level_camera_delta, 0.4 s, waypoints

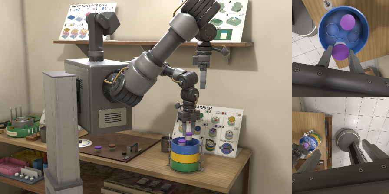R 236 200 1326, 0 100 0, -20 0 -98, 110. L 224 509 1639, 0 100 0, 89 0 46, 41. Camera 715, 0 19 98, 100 0 0

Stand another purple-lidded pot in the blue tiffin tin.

R500500501 L506558489500500499490
